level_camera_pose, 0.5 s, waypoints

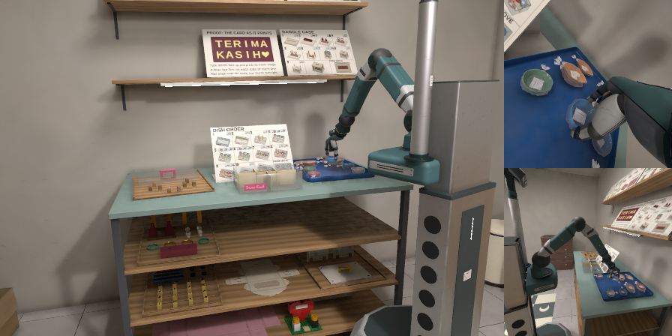R 419 373 1912, 2 100 1, -34 0 94, 39, tips 15 10 125, 15 84 125, 7 44 67. Base. Camera 466, -1 22 98, 100 3 0
R605593728502600501466500594039t500500500i500500500m500500500 B500500500

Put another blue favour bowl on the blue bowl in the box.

R582587714500600501451500587024t500506500i500494500m500500498
